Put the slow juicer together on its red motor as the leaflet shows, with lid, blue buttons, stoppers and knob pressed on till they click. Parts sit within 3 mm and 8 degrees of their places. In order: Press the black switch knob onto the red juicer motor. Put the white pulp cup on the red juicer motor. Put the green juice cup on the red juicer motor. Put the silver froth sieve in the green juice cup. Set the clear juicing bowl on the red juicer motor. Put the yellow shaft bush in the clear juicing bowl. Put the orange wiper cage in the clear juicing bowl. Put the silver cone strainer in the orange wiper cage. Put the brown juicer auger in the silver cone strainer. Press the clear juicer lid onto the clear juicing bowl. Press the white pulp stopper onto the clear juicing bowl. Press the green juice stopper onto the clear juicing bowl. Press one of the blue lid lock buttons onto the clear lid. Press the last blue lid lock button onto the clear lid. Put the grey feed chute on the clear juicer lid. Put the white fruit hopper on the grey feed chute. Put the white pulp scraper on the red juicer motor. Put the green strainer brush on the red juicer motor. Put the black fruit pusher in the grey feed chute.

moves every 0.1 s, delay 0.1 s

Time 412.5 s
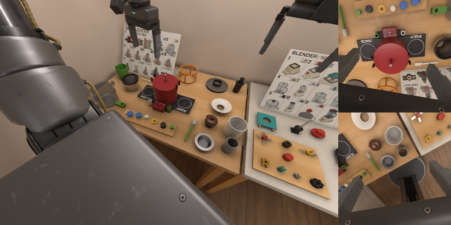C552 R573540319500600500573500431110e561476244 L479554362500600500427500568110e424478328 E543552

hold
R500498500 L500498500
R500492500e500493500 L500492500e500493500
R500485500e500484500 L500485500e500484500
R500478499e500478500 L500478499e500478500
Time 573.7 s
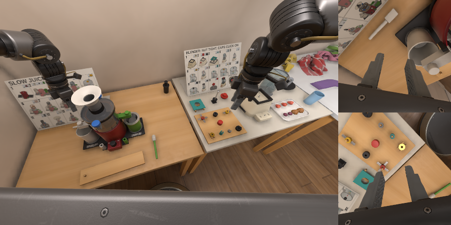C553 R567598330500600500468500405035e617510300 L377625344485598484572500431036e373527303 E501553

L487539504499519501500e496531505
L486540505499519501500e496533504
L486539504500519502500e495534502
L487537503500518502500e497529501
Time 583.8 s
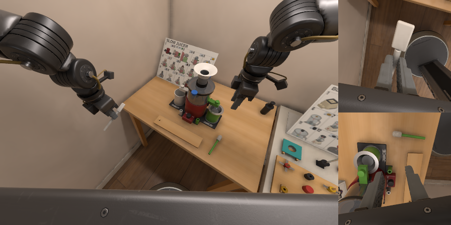C553 R567598330500600500468500405035e617510300 L449604321511598515582500443009e386510305 E501553

L542519528517500489500e521522525
L542518528517500488500e520526524
L542518528516500488500e519531523
L543519529516500488500e519536523
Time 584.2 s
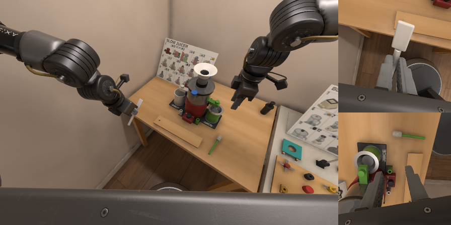C553 R567597330500600500468500405035e617510300 L466612332525590536582500443009e395520316 E501553

L542518529516500488500e518539520
L542517528517500488500e516545518
L542517527517500489500
L542516527516500488500
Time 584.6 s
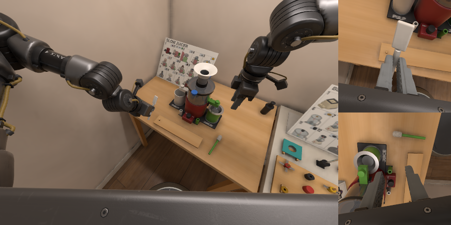C553 R567597330500600500468500405035e617510300 L483619344538575554582500442009e403537323 E501553

L542516527516501488500
L540516527516500488500e496572497
L538515526516500489500e498576491
L538515526516500489500e503580486
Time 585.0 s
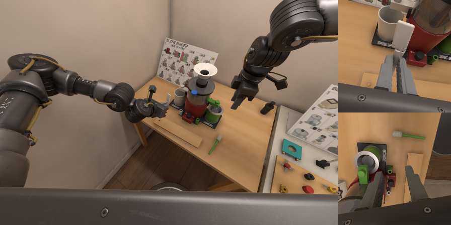C553 R567597330500600500468500405035e617510300 L501626354549556567581499442009e404565323 E501553

L536514526516500489500e514576484
L534513525516500489500
L532513523515499490500
L524512517512499492500
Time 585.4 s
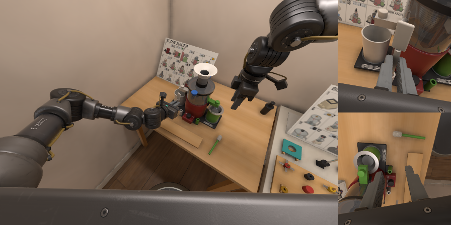C553 R567598330500600500468500405035e617510300 L515633364555534576581499442009e413589319 E501553

L515513510508500495500
L507509505
L502504502502500499500
hold
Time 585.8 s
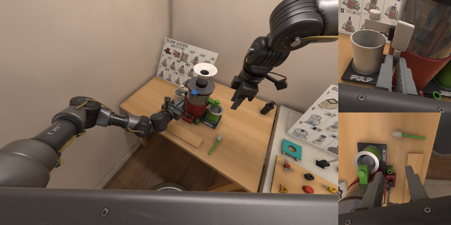C553 R567598330500600500468500405035e617510300 L519636367556526579581500442009e419595318 E501553

hold
hold
L501500500500497500500
L500500500500493500500
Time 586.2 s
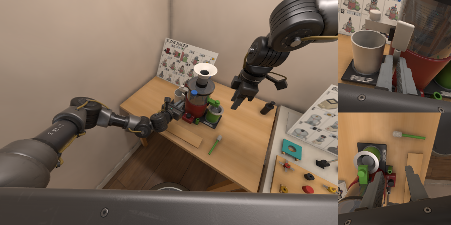C553 R567598330500600500468500405035e617510300 L519636367555526580582500443009e420595317 E501553

L500500500500491500500
L500500500500491500500
L501500500500492500500
L500501500500492500500
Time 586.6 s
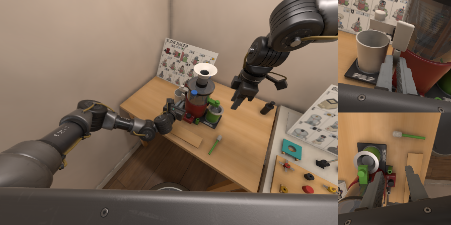C553 R567598330500600500468500405035e617510300 L519636367545526585588500453009e425599316 E501553

L500501500500492500500
L500500499500491500500
L500500499500492500500
L500500499500494500500
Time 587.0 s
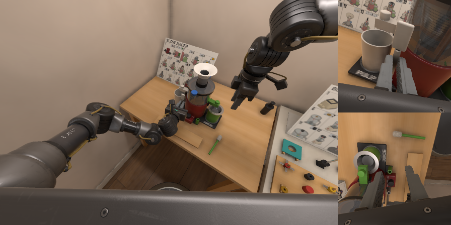C553 R567598330500600500468500405035e617510300 L519637367535526590593500464009e432601315 E501553

L500500500
hold
hold
hold
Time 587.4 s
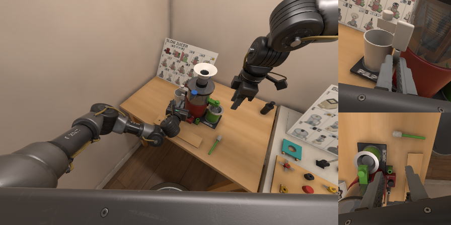C553 R567598330500600500468500405035e617510300 L519637367533526591594500466009e434602315 E501553

hold
L500501499
L499503499
L499505499
L499506499501500501500
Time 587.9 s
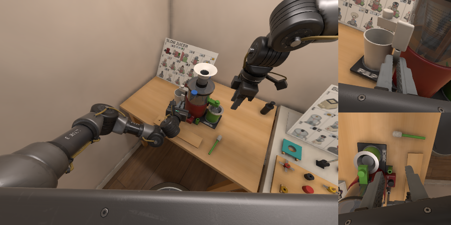C553 R567598330500600500468500405035e617510300 L519638367533526591594500466009e434602315 E501553

L500506499
L500505500500500500500
L500505500
L500506500
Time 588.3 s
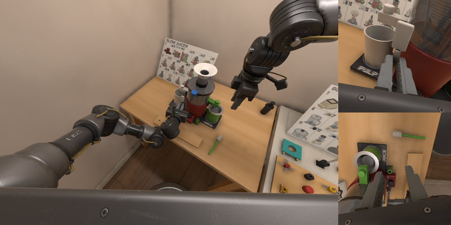C553 R567598330500600500468500405035e617510300 L519640367533526591594500466009e434603314 E501553

L500507499
L500500500
hold
hold
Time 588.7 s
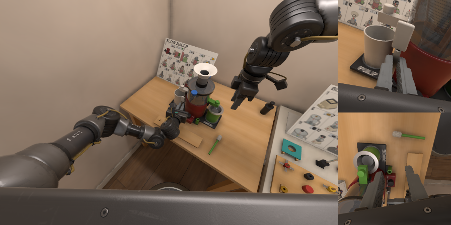C553 R567598330500600500468500405035e617510300 L519640367533526591594501466009e434603314 E501553

hold
hold
hold
L500496500502500499500
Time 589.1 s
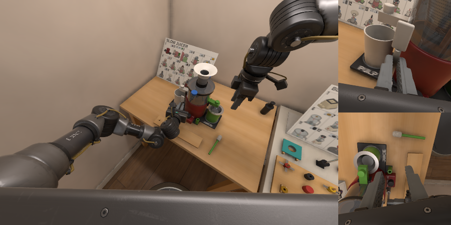C553 R567597330500600500468500405035e617510300 L519640367533526591594500466009e434603314 E501553

L501493501504499498500
L501492501504499497500
L501494500504498498500
L500496500
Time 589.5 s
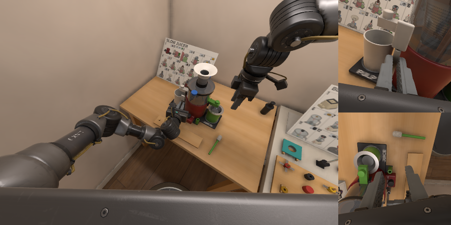C553 R567598330500600500468500405035e617510300 L519637367532520592594499467009e437604314 E501553

hold
hold
hold
L500502500500501499500
L500504500500502499500
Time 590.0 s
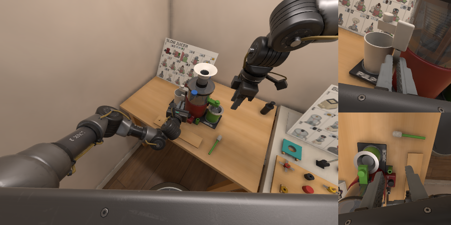C553 R567598330500600500468500405035e617510300 L519637367532519593595499467009e437604314 E501553

L500506500500502500500
L500506499
L500506499
L500505500
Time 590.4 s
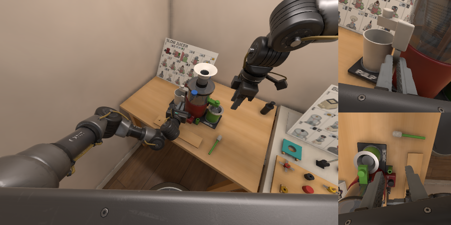C553 R567598330500600500468500405035e617510300 L519640367534519592594499466009e437605313 E501553

L500505500500501500500
L500506500
L500500500
hold
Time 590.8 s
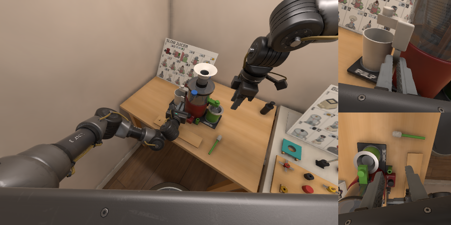C553 R567597330500600500468500405035e617510301 L519640367535518592594499465009e437606313 E501553

hold
hold
L499500500500499500500
hold
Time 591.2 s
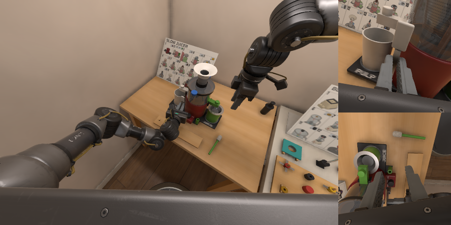C553 R567598330500600500468500405035e617510300 L519640367534519592594499465009e436605313 E501553

hold
L499499500500499500500
L499498500
L500500500500499500500
